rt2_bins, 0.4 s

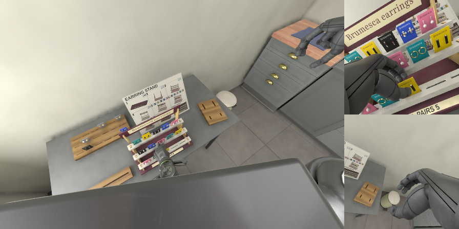R 359 -401 1371, 0 0 -100, 100 0 0, 36, tips 13 15 104, 20 63 105, 5 63 105, -9 34 56, -18 32 50. L 311 0 879, 33 -13 -93, -85 -47 -24, 19, tips 13 -23 105, 20 -55 105, 5 -55 105, -8 -34 56, -18 -32 50. Base. Camera 118 -12 1576, 51 -7 -86, -14 -99 0

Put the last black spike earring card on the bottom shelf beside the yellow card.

0 128 128 128 128 128 128 141 128 128 128 128 128 128 128 128 128 128 128 128 128 128 128 127 128 141 137 113 127 196 128 128 128 128 128 128 128 128 128 128 128 128 128 128 128 128 128 128
